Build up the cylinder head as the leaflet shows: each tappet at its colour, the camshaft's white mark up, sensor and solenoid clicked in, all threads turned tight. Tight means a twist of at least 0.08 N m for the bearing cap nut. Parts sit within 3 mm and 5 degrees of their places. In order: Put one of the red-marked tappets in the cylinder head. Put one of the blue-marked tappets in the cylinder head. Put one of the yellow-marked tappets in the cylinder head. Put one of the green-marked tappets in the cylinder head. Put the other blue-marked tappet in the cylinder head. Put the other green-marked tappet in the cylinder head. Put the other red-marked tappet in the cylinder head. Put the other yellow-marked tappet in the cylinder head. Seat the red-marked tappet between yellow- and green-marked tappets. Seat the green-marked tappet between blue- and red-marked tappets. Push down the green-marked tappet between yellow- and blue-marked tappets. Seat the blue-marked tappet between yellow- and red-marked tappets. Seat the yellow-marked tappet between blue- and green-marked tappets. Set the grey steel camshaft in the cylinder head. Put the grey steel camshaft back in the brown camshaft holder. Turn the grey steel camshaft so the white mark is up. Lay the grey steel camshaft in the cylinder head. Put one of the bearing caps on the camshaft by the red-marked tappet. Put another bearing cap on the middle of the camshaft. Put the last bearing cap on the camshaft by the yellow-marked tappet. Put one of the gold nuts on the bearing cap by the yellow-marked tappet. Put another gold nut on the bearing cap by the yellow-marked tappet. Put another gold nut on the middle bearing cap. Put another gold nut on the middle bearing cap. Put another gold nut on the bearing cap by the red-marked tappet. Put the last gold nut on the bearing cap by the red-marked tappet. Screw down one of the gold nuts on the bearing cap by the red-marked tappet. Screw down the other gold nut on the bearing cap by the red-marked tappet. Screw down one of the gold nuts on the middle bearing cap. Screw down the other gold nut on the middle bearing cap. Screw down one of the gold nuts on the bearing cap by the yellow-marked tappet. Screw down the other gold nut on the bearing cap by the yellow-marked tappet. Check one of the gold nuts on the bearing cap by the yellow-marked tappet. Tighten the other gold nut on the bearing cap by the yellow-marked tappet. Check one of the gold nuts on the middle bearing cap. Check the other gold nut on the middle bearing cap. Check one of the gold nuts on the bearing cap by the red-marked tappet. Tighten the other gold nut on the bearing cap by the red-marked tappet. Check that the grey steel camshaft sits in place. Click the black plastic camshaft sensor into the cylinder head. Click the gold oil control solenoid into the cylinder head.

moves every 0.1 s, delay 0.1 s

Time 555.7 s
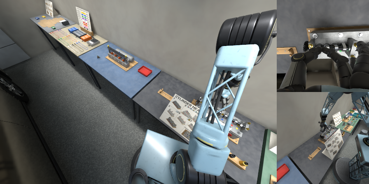C555 R658685361500600500574500433000t500485675i530610668m500506677r470610668e579537328

R507500493500453500500e521492483
R508500493500453500500m500498500r500501500e520493484
R508500493500453500500
R507500493500453500500
R507500493500453500500
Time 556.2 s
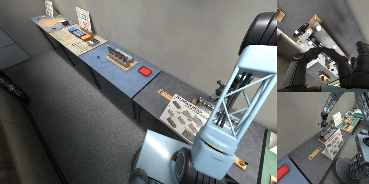C555 R662685357500600500599500516000t500485675i530610668m500506677r470611668e591532318

R507500494500452500500
R507499494500451500500
R508500493500451500500
R508500493500451500500
R508500493500451500500
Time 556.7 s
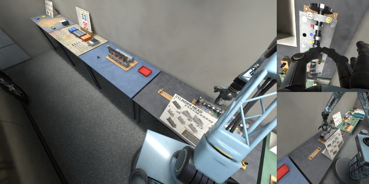C555 R665685354500600500547500588000t500485675i530610668m500506677r470610668e603529308

R507500493500451500500
R507500493500451500500
R508500493500451500500e519500482
R508500493500452500500
R508500493499451500500
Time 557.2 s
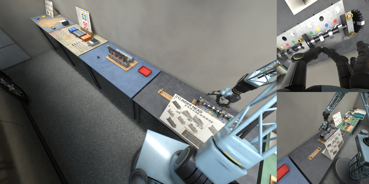C555 R670686350500600500456500590000t500485675i530610668m500506677r470610668e614529297

R508500492499451500500
R509501492500451500500
R509501492500452500500
R509500492500453501500
R509500492500453501500
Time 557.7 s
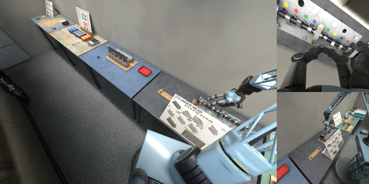C555 R674686346501600500402501519000t500485675i530610668m500506677r470610668e625530286

R510500490500453500500
R511501490500454500500t500504499m500497499
R511502490500458500500
R510502491500467500500
R506501495500483500500t500503499
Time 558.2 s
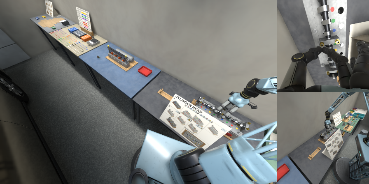C555 R680686341500600499422500437000t500486676i530610668m500506677r470610668e636534273

hold
R499501501500500500500m500498499
R499500500
hold
R500502499
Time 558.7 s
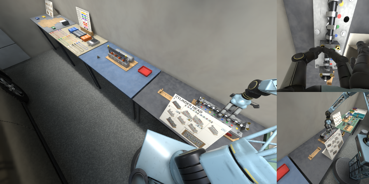C555 R681687340500600500433500426000t500486676i530610668m500506677r470610668e638535271

R500507500
R500510500t500502499
R500509500e508507497
R500511500e510508495
Rt500505498i500501500m500496500r500501499e506506498
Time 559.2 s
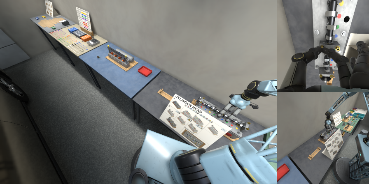C555 R681688340500600500433500426000t500486676i530610668m500505675r470610668e640536271

Ri500504498r500503498
Ri500505497r500505497
Ri500504497m500495501r500505497
R501509501500508500500i500503498r500503498
R501509501500527500500i500502498r500504496
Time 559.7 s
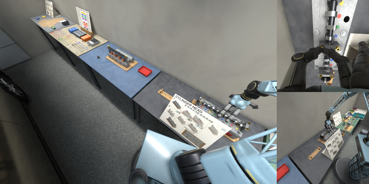C555 R681688340500600500433500426000t500486675i530615665m500505675r470616665e641536270

R501510502500543500500
R501510502500550500500
R502510501500551500500r500505496
R502510501500551500500
R502510501500552500500i500501500
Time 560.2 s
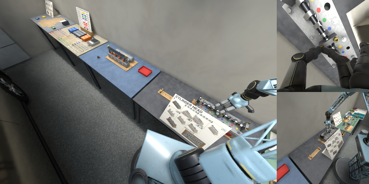C555 R681688340500600500400500490000t500486675i530616663m500504675r470615665e635533278

R502509501500553500500t500506499m500495500
R502509501500553500500t500507498i500499501m500493499r500501499
R502509501500553500500t500508497
R502509500499553500500t500509497m500492498
R502509500499553500500i500498501m500491498r500501499e485503528
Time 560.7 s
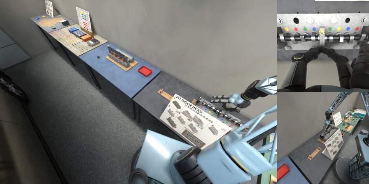C555 R681688340500600501437499578000t500485676i530616664m500504675r470617663e626532288

R502509500500552500500t500510496i500497502m500490497e485504527
R502509499500552500500t500511496i500497502m500489497e486505525
R502509499499553500500t500512495m500488496r500502498e487506524
R501509499499553500500i500498502m500487495r500502498e487507523
R501509498500553500500t500513495i500498502m500486495r500502498e487507523
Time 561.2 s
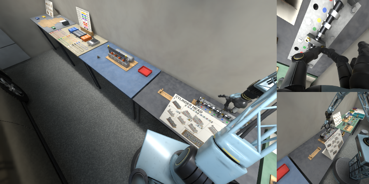C555 R682689341500600500530500595000t500486676i530613666m500503674r470615665e617532300

R500509498500553500500t500514494i500497502m500485494
R500509498499553500500t500515494i500499500m500484494r500504497
R500509498499552500500m500483493r500504497
R499509498500552500500t500516493i500498501m500482492
R499509498500552501500i500497502m500481491r500502498
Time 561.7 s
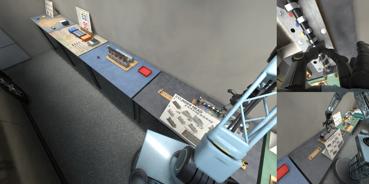C555 R682689340500600500596500527000t500486676i530611668m500503674r470613667e609534311

R499509499499551501500t500518492i500496502m500480491
R498509499499550501500i500497502m500479490r500502498
R498509499500550500500t500519491m500478489r500503497
R498509500500550500500i500498501m500477489r500504497
R497509500499549501500t500520491i500498501m500476488e484517525
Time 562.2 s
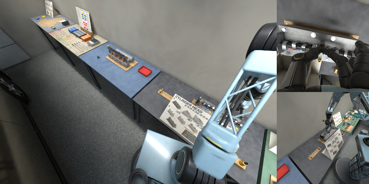C555 R682689340500600501578500437000t500486676i530607670m500503674r470609670e601539321

R498509501499548501500t500521490i500498501m500475487e484519526
R498509501500548500500i500498501r500504497
R498509501500548500500t500522489m500473485r500503498
R498509502500547501500t500523489i500498502m500472485
R498509502499547501500i500498502m500472484r500502498
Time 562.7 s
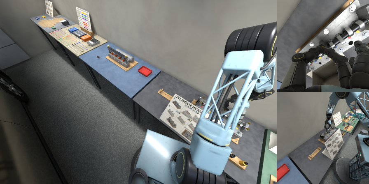C555 R682689339500600501498501400000t500486676i530604671m500502674r470609669e593546332

R498509502499546500500t500524488i500497502m500471483
R499509502500545500500i500498501m500470483
R499509502500543501500t500525487m500469482r500503498e490522519
R499508502500530501500t500526486i500498500m500468481r500504497
Rt500527486i500498501m500467480
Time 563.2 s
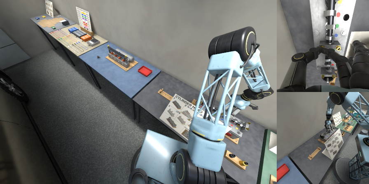C555 R682689339500600500423500436000t500486675i530601674m500502674r470606671e586554341

Ri500497501r500503498
Rt500528485i500497501m500466478r500503498
Ri500497501m500465478
R499502501t500529484i500498501m500464477
R499495501r500502499
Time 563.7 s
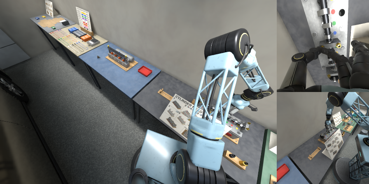C555 R682689339500600500417500444000t500486675i530597675m500502674r470606671e585555342

R499494501500485500500
R500495501500467500500i500499501
R501499500500458500500
R501500500500455500500
R500500499500454500500i500499500e511486485
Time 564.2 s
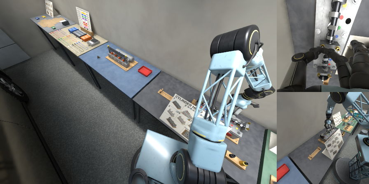C555 R681687339500600500446500416000t500486675i530595676m500503675r470608670e587550337

R500499499500454500500
R500500500500455500500
R501500500500455500500t500525487i500495502m500468480r500497502
R501500500500454500500t500519490i500491503m500476486r500494504
R500500501500453500500t500513493i500491503m500484491r500492505
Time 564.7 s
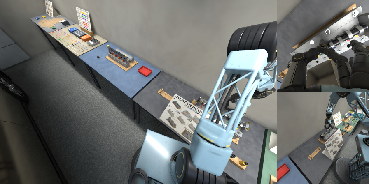C555 R681687339500600500529500404000t500486675i530593677m500503675r470608671e594542328

R500500500500452500500t500507496i500491503m500492496r500493504
R500500500500452500500t500501499i500492503m500501501
R500500500500452500500t500500499i500506498m500504502r500505497
R500500500500452500500i500517494r500510494
R500500500500451500500i500521491r500511492e514493482
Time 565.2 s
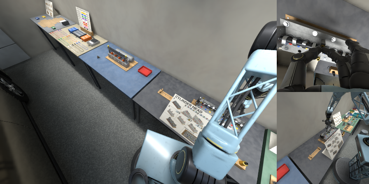C555 R682687340500600499594500465000t500484675i530582681m500505676r470600675e602536317

R500500500500450500500t500506497i500518491m500492496r500511493
R500501500500450500500t500517492m500476486
R500500500500450500500t500523488i500501500m500468478r500504497
R500500500500449501500t500516492i500492504m500477486r500495503
R499500500500449501500t500509495m500485492r500490506
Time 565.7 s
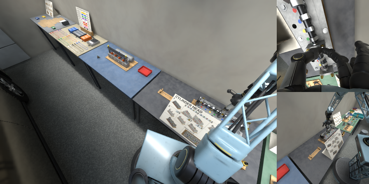C555 R682687340501600500583500556000t500487673i530606670m500504675r470612668e610532307

R500500500500449500500t500503498i500491504m500494497r500492505
R500500500500448500500t500497500i500491504m500503501
R499500500500448500500t500496501i500495502m500505502r500508495
R500500500500449500500i500505498r500513492
R499500500500449500500t500506498i500513494m500491496r500515490e513499483
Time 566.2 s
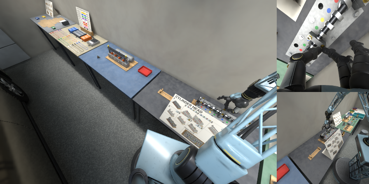C555 R681687340500600500499500600000t500484674i530593677m500507676r470599676e619531296

R499500500500448500500t500518492m500473485
R499501499500448500500t500527486i500503498m500462474r500505497
R500501498500448500500t500520490i500491504m500472482r500497502
R500500499500448500500t500513493i500491504m500480488r500492505
R500500500500449500500t500507496i500491504m500488493
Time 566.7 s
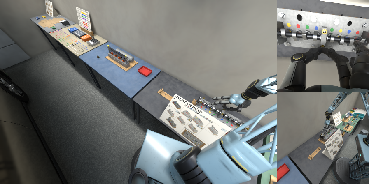C555 R681688340500600500416500554000t500487673i530601673m500504675r470610669e627531286

R500500500500449500500t500501499i500491504m500497498r500492505
R501500499500450500500t500496501i500491503m500505502
R500501499500451501500t500496501i500502500r500504497
R500501500500451501500i500512495r500511493
R501500500500454500500t500507497i500517493m500489495r500513491
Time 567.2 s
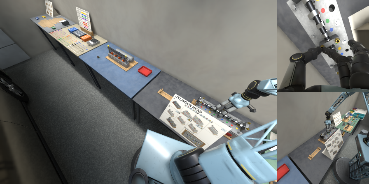C555 R681688340500600500407500462000t500484673i530589678m500508676r470601675e636534274

R500501499500471500500t500519492m500472484
Rt500527487i500502499m500463475r500505497
R499504501t500520490i500494503m500472482r500498501e505504496
R500506500t500513494i500491505m500480489r500493504e507506495
R500507499t500507497i500491504m500488494r500492505e508507495
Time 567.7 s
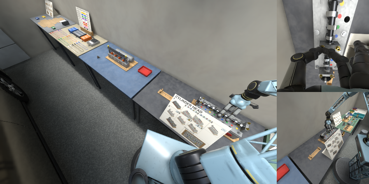C555 R681688340500600500433500426000t500488673i530602673m500504674r470610669e641537269

R500509499500500500500t500501499i500491504m500497499r500492505e508507497
R500509500t500495501i500493503m500505503r500492504e506506499
Ri500500499m500506504r500502498
Ri500509495r500508495
Ri500514493r500507495
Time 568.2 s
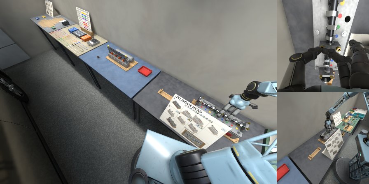C555 R681689340500600500433500426000t500483673i530591678m500504673r470598676e643538267

Rt500505498i500514493m500498500r500506496
Rt500516492m500483491
Rt500525486i500501500m500470480r500499501
R501506500500504500500t500521489i500493504m500474485r500492504
R501505500500521500500t500522490i500493504m500473485
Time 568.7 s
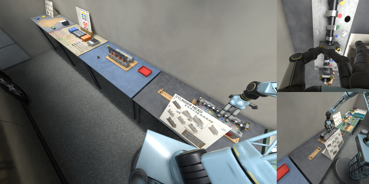C555 R681689340500600500433500426000t500485672i530607670m500502671r470607670e643538267

R500505500500540500500t500523490m500471485r500494503
R500505501500549500500t500525489i500497501m500470483r500496502
R500506500500551500500t500526488i500497501m500468482
R500506501500552501500t500527487i500496502m500467481r500497501
R500506500500553501500r500497501
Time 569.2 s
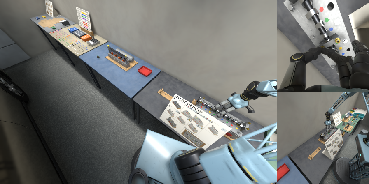C555 R681689340501600501401501484000t500486673i530598675m500502672r470598675e637535275

R500507500500553500500t500528487i500497501m500466480
R500507500499553500500t500526488m500468482
R500507500500553501500t500523490i500501500m500472486r500501500
R500507500500553501500t500520492i500504498m500477489r500503499
R500507500500553500500t500518493i500505497m500481492r500505498
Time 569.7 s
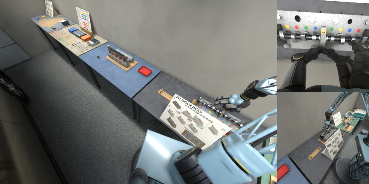C555 R681689340500600500432500574000t500485674i530595676m500502673r470595676e629532285

R500508500500553500500t500514495i500507496m500486495r500507497
R500508500500553500500t500511497i500508496m500491499r500509496
R501508500500553501500t500507498i500509495m500497501r500509495
R501508500500553500500t500507498i500509494m500498501r500509494
R501508500500553500500i500509495r500508494
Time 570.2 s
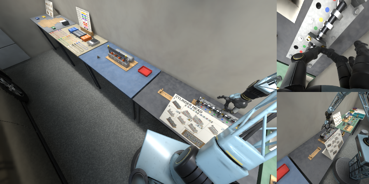C555 R682689340500600500524500597000t500484676i530606671m500501674r470606671e621532296

R500508500500553500500i500507496r500507495
R500508500500553500500i500504497
R500508500500553500500i500504496r500503498e484509527
R500508500500553500500i500506495
R500508500500552500500
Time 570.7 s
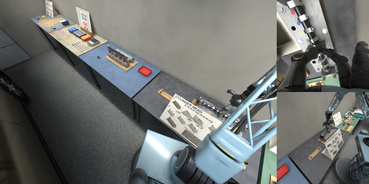C555 R682689340500600500594500533000t500484676i530613667m500501674r470616664e612534307

R500508500500551500500r500501499
R500508500499551500500
R499508500499550500500
R499508500500550500500
R500508500500550500500
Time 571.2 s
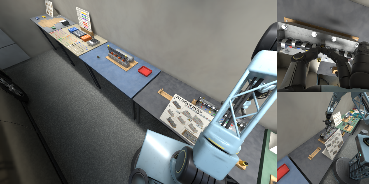C555 R682689340500600500581500442000t500484676i530616664m500502674r470617663e603537318

R499508500500549500500
R499508500500548500500
R499508500499548500500
R499508501499548501500
R499508501500547500500m500499502
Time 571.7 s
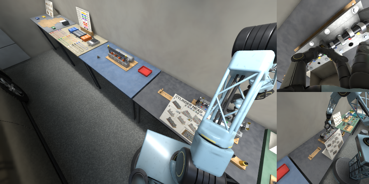C555 R681689339500600500504500400000t500484676i530616664m500501673r470617663e595543328

R499508501500547500500e486520523
R499508501499547501500
R500508501499546501500
R500508501500534500500
R500508500500516500500
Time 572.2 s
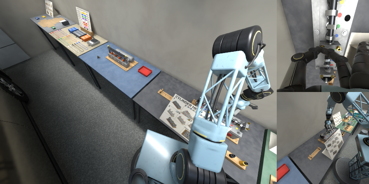C555 R681689339500600500426500433000t500483676i530616664m500501674r470617663e588552338

hold
hold
R500501500
R500494500500497500500
R500494500500481500500m500497500
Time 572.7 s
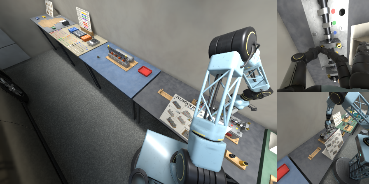C555 R681689339500600500417500444000t500483676i530616664m500502675r470617663e587553339

R500496500500464500500t500508497m500495498r500499501
R501499500500456500500t500509497i500503497m500493498
R501500500500454500500i500503498m500492497r500498502e511487485
R500500500500468500500t500510496i500503498m500491496r500498502
R500499500500488500500t500511495m500490495r500497502
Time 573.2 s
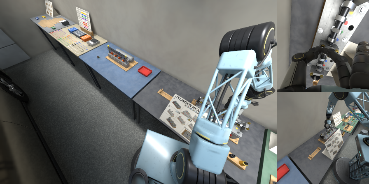C555 R681688339500600500466500406000t500485676i530615665m500503676r470616664e591546332

Rt500509496i500498501m500493497r500495503
Rt500504498i500494504m500500501r500494504
R500500500500496500500t500503498i500495503r500494504
R500500500500488500500i500495503m500501500r500497502
R500500500500483500500i500496502m500500499
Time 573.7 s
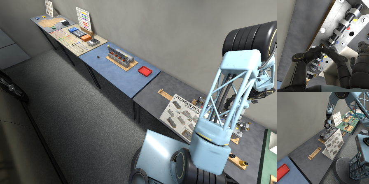C555 R681687339500600500479500402000t500485676i530612667m500504677r470609669e592545331

R500500500500482500500i500498501m500499499r500501499
R500500500500482500500r500502499
R500500500500482500500i500501500r500502499
R500501500500482500500r500501499
R500501500500482500500i500501500
